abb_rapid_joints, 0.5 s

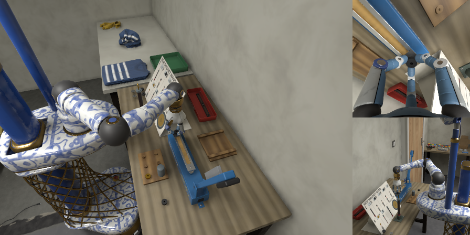R joints 66 86 84 110 -89 83 -65, 488 -99 867, 0 -1 -100, -32 95 -1, 20, tips 0 -17 146, 16 8 146, -16 9 145. Torso joints 579. Base. Camera 294 -781 1642, 20 70 -69, 95 -30 -2
MoveAbsJ [66.1,85.9,83.7,110.1,-88.8,82.7,-65.3], vmax, fine, tool0;
g_MoveTo 19.5;
Set_thumb [0.0,-17.2,145.8];
Set_index [16.2,8.1,145.8];
Set_middle [-15.5,9.0,145.3];
Set_torso [578.6];
Set_base [0.0,0.0,0.0];

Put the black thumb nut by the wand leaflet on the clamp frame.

MoveAbsJ [66.2,85.9,83.1,110.0,-88.7,82.1,-5.5], vmax, fine, tool0;
g_MoveTo 4.7;
Set_thumb [0.0,-4.6,140.0];
Set_index [0.6,-0.2,137.0];
Set_middle [-0.7,0.5,137.4];
Set_torso [581.5];
Set_base [0.1,-0.1,0.0];
